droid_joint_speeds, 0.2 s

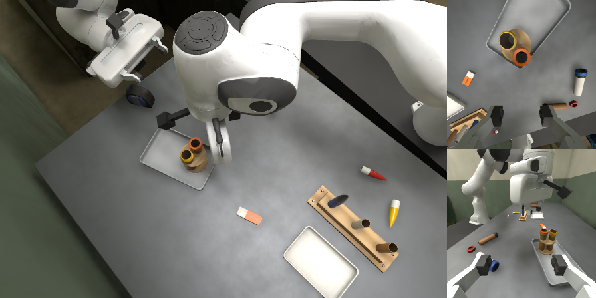R joints -6 39 -1 91 76 107 47, 672 -214 1021, -27 96 0, 96 27 0, 80. L joints -13 42 58 85 -36 73 -159, 660 17 1024, 1 0 -100, -48 -88 0, 48. Camera 797 242 1591, -19 -29 -94, -77 64 -4

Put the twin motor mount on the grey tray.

[0.00, 0.00, 0.00, 0.00, 0.00, 0.00, 0.00, 0.00, -0.07, -0.07, 0.04, 0.10, 0.03, -0.03, 0.00, 0.40]
